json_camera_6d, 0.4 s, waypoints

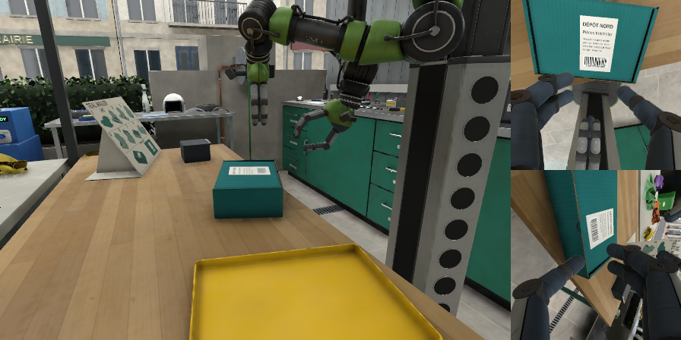R 133 -83 794, -81 57 16, -59 -77 -25, 26, tips 0 -22 145, 12 21 146, -12 21 147. L 9 -141 774, 2 96 29, -2 -29 96, 50, tips 0 34 145, 12 -34 147, -12 -33 146. Base. Camera 316, -2 -96 -29
{"right": {"position": [0.133, -0.083, 0.794], "rotation": [0.021, 0.294, -0.956, -0.587, -0.770, -0.249], "gripper": 0.026, "thumb": [0.000, -0.022, 0.145], "index": [0.012, 0.021, 0.146], "middle": [-0.012, 0.021, 0.147]}, "left": {"position": [0.009, -0.141, 0.774], "rotation": [-1.000, 0.027, -0.016, -0.023, -0.290, 0.957], "gripper": 0.050, "thumb": [0.000, 0.034, 0.145], "index": [0.012, -0.034, 0.147], "middle": [-0.012, -0.033, 0.146]}, "base": [0.000, 0.000, 0.000]}

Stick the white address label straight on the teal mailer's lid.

{"done": true}
